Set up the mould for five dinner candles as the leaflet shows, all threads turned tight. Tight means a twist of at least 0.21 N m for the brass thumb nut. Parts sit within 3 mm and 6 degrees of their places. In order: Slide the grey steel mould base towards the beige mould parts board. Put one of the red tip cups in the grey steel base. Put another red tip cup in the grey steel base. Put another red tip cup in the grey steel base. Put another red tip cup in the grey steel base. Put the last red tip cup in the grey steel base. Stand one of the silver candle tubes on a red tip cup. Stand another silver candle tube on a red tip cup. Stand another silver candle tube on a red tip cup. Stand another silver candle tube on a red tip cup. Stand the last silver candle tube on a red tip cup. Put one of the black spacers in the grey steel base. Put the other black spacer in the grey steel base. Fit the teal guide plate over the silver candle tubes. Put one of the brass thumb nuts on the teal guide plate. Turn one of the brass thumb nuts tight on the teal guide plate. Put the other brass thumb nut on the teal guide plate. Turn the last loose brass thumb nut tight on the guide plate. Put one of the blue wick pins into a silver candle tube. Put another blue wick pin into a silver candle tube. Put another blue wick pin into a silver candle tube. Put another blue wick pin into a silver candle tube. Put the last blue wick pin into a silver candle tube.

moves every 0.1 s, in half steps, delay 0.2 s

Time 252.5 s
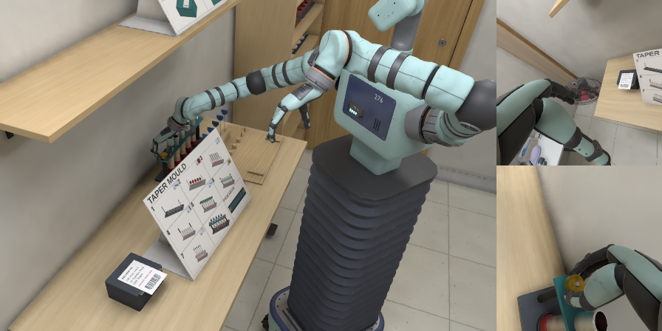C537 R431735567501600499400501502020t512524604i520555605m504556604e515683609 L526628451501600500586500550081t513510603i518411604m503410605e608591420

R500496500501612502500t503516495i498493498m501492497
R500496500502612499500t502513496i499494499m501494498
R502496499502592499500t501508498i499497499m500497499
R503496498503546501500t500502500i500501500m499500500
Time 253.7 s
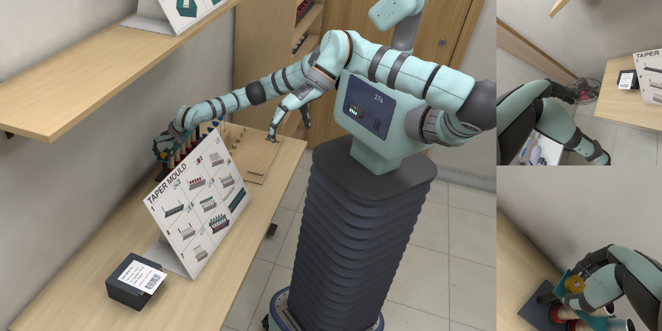C537 R431735567501600501400501500030t513518605i520560605m504560605e515683609 L526628451500600500586500550081t513510603i518411604m503410605e608591420

R499496503498410501500t500506500i500497500m501496500
R499496503497452502500i500496500
Rm501496500
R503496498500498500500t501512497i499496499m500496498
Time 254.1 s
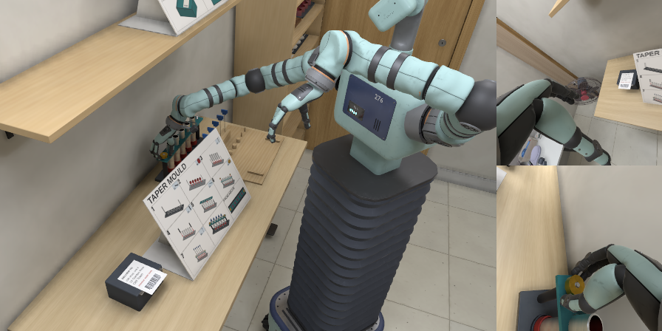C537 R431735567500600501418501442027t513519605i520558605m504559605e514678612 L526628450501600500586499550081t513510603i518411604m503410605e608591420

Rt503526490i499490496m500489495
Rt504534485i498485495m500485493
R502496499t503530487i498487495m500486494
R501496497500518500500t503530487i498486496
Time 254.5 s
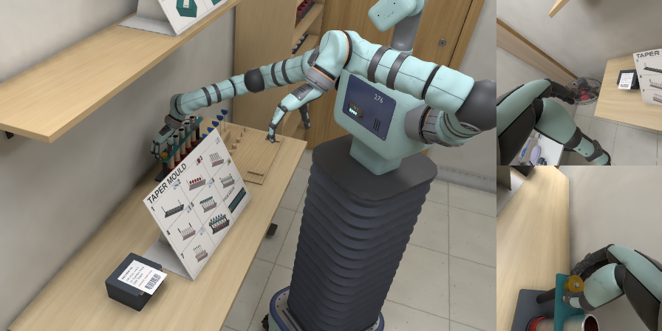C537 R431735567500600500420501440021t513523604i520556604m505557605e514678612 L526628451501600500586500550081t513510603i518411604m503410605e608591420

R501496497500560500500t502528488i498487496e512520497
R501496497498594501500t502525490i499489497m499488495
R501496497499608503500t503522492i498491497m499490496
R499494498501612502500t503519494i499493498m500492497
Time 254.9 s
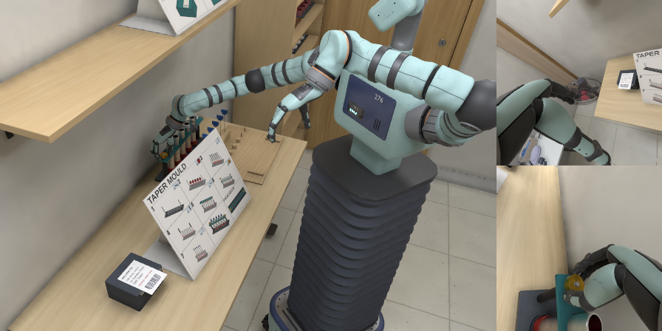C537 R431735567501600500406501467020t512523604i520555605m505557604e516682611 L526628451501600500586500550081t513510603i518411604m503410605e608591420

R499494498501614502500t503513496i499495499m500493498
R500494500501614502500t502512496i499495499m501494498
R500494500501614502500m500494498
R502496499503598501500t502509498i499497499m500496499
